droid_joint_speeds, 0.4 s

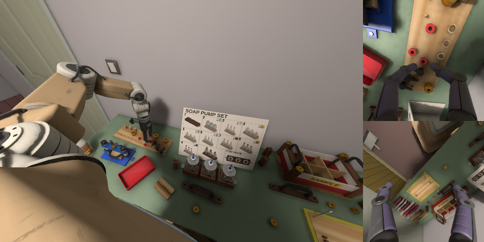R joints 158 46 -124 129 -78 44 104, 283 -314 356, 0 0 -100, 50 87 0, 126, tips 0 -74 146, 0 74 147. L joints 98 64 -127 88 -59 4 -34, 349 499 52, -1 -1 -100, 84 54 -1, 27, tips 0 22 146, 0 -22 146. Torso joints 464. Base. Head 38 42. Camera 90 52 621, 59 45 -67, 61 -79 0

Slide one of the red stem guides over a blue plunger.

[0.00, 0.00, 0.00, 0.00, 0.00, 0.00, 0.00, 0.00, 0.000, 0.000, 0.000, 0.000, 0.000, 0.000, -0.03, -0.01, 0.00, -0.01, 0.03, -0.02, 0.01, 0.79, 0.000, 0.000, 0.000, 0.000, 0.000, 0.000, 0.000, 0.000, 0.000, 0.000, 0.00, 0.00]
